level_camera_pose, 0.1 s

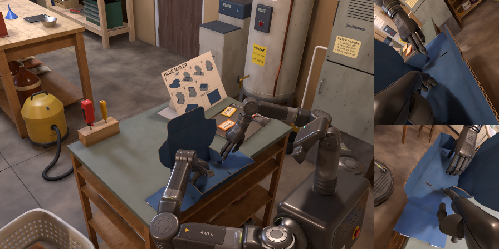R 255 971 1248, 20 97 13, -81 24 -53, 50, tips 27 83 89, 29 143 97, 4 152 103, -9 33 66, -18 30 87. L 64 998 1067, -8 99 7, -56 1 -83, 85, tips 15 3 124, 21 -97 125, 4 -96 125, -13 -96 122, -28 -97 106. Base. Camera 1874, 1 55 83, 100 -2 0
R564743562520597513419524447050t500500500i500500500m500500500r500500500l500500500 L516749517492599507444501417085t500500500i500500500m500500500r500500500l500500500 B500500500

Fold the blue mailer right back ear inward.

R559743554522597511414524456049t500501499i499500500m501502498r500500501l502499495 L516753516492599506444500417081t503495502i500498500m500499500l500500501
